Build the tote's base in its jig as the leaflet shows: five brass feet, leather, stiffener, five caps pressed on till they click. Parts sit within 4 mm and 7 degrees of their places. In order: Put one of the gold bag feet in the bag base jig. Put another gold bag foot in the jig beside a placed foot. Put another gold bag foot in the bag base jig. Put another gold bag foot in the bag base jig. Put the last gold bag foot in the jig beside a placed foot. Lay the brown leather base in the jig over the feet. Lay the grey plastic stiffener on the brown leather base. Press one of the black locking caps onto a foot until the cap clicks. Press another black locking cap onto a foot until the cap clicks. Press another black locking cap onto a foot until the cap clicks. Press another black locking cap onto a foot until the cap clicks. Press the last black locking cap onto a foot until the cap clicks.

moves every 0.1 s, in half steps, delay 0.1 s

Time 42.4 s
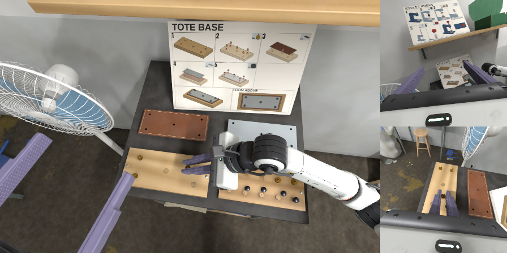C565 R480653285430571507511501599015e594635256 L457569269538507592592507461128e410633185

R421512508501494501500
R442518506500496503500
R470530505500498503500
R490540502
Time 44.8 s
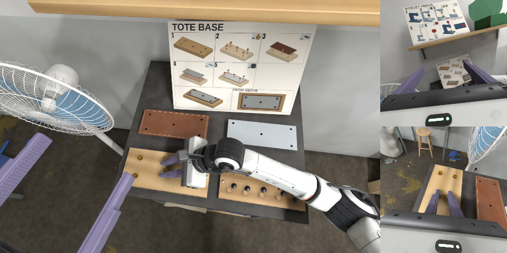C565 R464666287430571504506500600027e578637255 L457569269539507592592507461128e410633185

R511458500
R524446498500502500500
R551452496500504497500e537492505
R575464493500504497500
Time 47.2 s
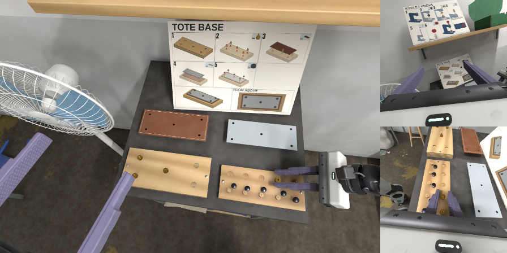C565 R550668279434573515523500597027e653608222 L457569269539507592592507461128e410633185

R500500500
hold
hold
R500500500500500500473
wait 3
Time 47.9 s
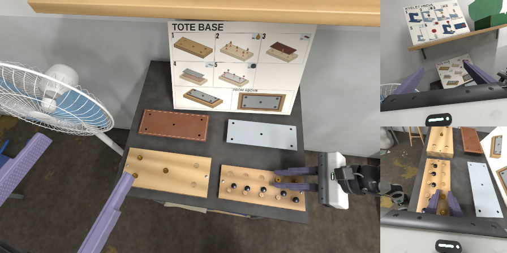C565 R550668279434573515523500597027e653608222 L457569269539507592592507461128e410633185

hold
hold
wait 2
R500490500
R499476499
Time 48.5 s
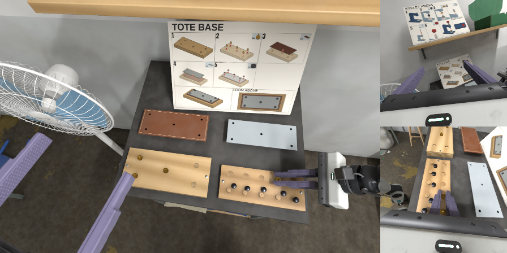C565 R550668279434573515523500597015e653608222 L457569269539507592592507461128e410633185

R490456502
R476442505
R449446510500498500500
R425458515
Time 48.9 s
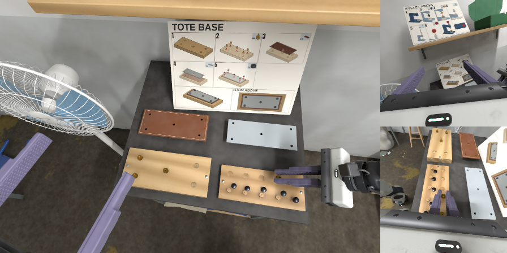C565 R548660279434574515523500597015e652608223 L457569269539507592592507461128e410633185

R410476520
R402488520
R397494519501498501500
R400498519
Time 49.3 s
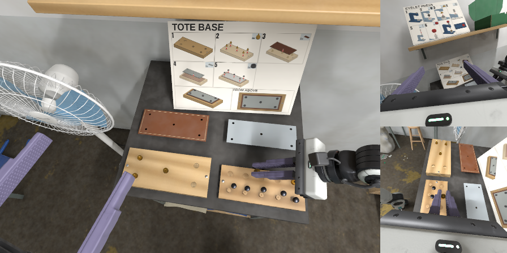C565 R529654283434574514522501598015e636627237 L457569269539507592592507461128e410633185

R400500519
R400502519500500500500
R402506520
R407508520501500501500
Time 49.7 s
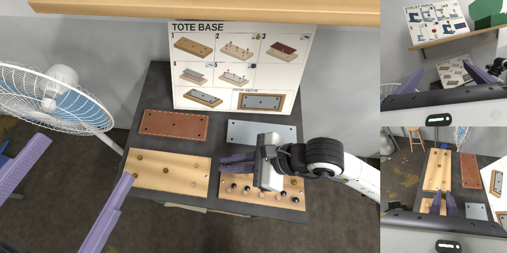C565 R507654287434574514521500598015e614634250 L457569269538507592592507461128e410633185

R423510515
R444516510501500501500
R469528507
R490536505
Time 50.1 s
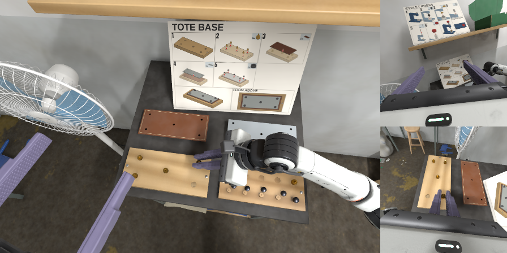C565 R489656290434574513520500598015e598636255 L457569269539507592592507461128e410633185

R499534501
R503524500
R503512500
R500504500
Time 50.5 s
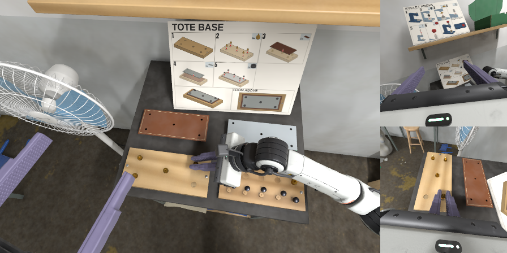C565 R488663290434573514520500598015e598638253 L457569269539507592592507461128e410633185

hold
hold
hold
R500506500
R500510500
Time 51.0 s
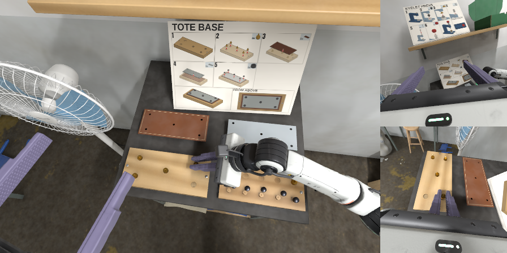C565 R488663290434574514520500598015e598638253 L457569269539507592592507461128e410633185

R500514500
R500512500500500500512
R500508500
hold
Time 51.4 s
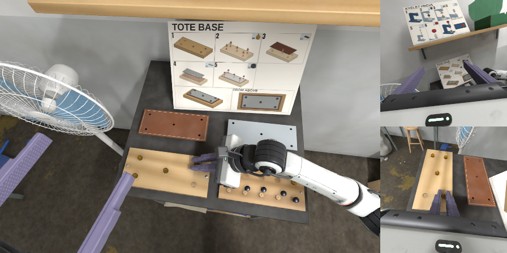C565 R488666290434573514520500598015e598639252 L457569269539507592592507461128e410633185

hold
hold
hold
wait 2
R500490500
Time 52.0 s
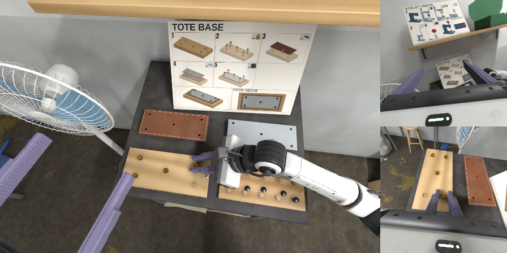C565 R488666290434573514520500598027e598639252 L457569269539507592592507461128e410633185

R500476500
R510458498
R525448496
R552454491
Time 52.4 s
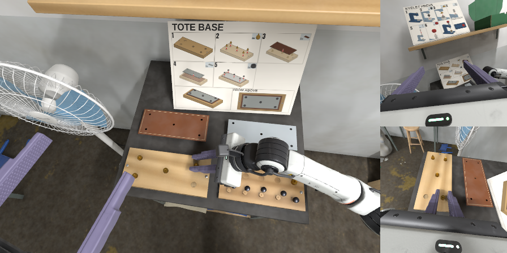C565 R489661290434573514520500598027e599637253 L457569269539507592592507461128e410633185

R573466486499500499500
R590482483
R599490483e587488463
R601496480
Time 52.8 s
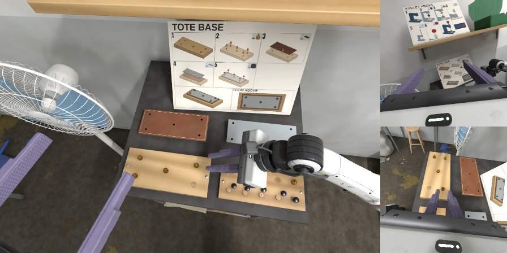C565 R501653288434574514521500598027e612633251 L457569269539507592592507461128e410633185

R601498480499500499500
R601500480
R603504481
R603506481499500499500
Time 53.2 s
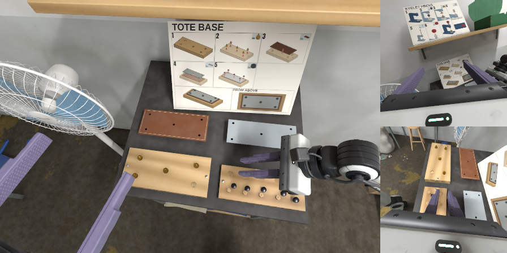C565 R523652284434574514521500598027e632628240 L457569269539507592592507461128e410633185

R600506481
R580506485
R560506488
R552508489
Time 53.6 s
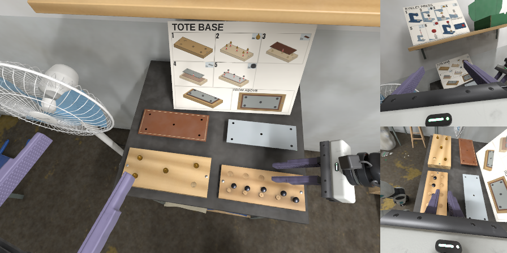C565 R547653280435574514521500598027e651610225 L457569269539507592592507461128e410633185

R549512489e514346483
R549526491
R549542497501502499500
R531554496
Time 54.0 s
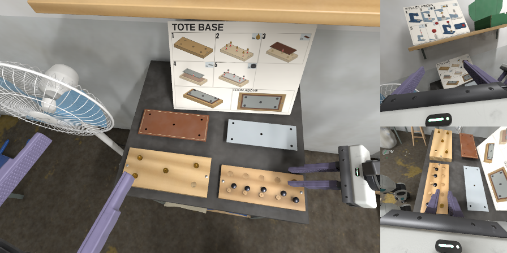C565 R558657278435575514521500598027e654582221 L457569269539507592592507461128e410633185

R511552497499500499500
R503540497
R501522499
R500510500
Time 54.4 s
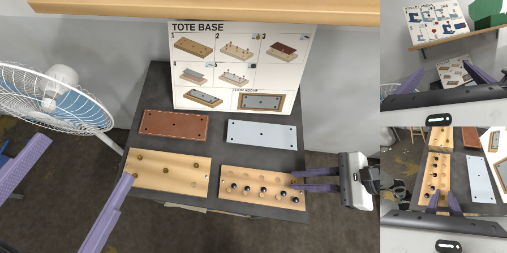C565 R562667277435575514522500598027e655584221 L457569269539507592592507461128e410633185

hold
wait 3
R500500500500500500473
hold
hold
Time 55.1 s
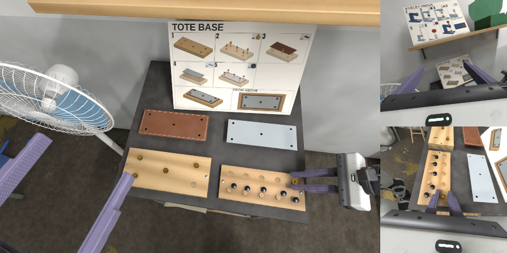C565 R562669277436575514522500598027e655586221 L457569269539507592592507461128e410633185

hold
hold
hold
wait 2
R500490500
